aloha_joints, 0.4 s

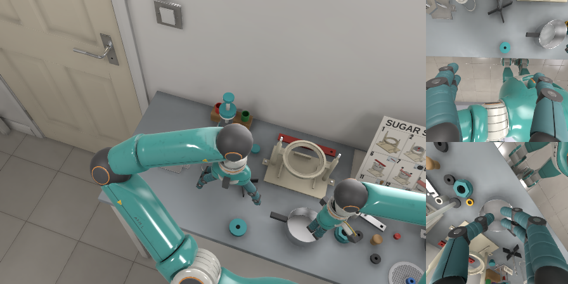R joints 129 52 -63 121 115 -97 -41, 345 -39 995, 0 0 -100, -80 60 0, 10, tips 0 -14 145, 12 14 147, -12 14 147. L joints 162 90 -79 121 -39 111 -15, 294 227 1143, 0 0 -100, 0 -100 0, 126, tips 0 75 145, 12 -74 147, -12 -74 147. Torso joints 370. Base. Camera -64 144 1977, 49 17 -86, 36 -93 1
[2.828, 1.576, -1.378, 2.107, -0.676, 1.938, -0.262, 1.00, 0.000, 0.075, 0.145, 0.012, -0.074, 0.147, -0.012, -0.074, 0.147, 2.258, 0.904, -1.103, 2.120, 2.006, -1.694, -0.716, 0.08, 0.000, -0.014, 0.145, 0.012, 0.014, 0.147, -0.012, 0.014, 0.147, 0.370, 0.000, 0.000, 0.000]

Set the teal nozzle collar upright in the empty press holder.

[2.828, 1.577, -1.378, 2.107, -0.676, 1.938, -0.262, 1.00, 0.000, 0.075, 0.145, 0.012, -0.074, 0.147, -0.012, -0.074, 0.147, 2.258, 0.904, -1.103, 2.120, 2.005, -1.693, -0.715, 0.00, 0.000, -0.006, 0.145, 0.012, 0.007, 0.146, -0.012, 0.007, 0.146, 0.370, 0.000, 0.000, 0.000]
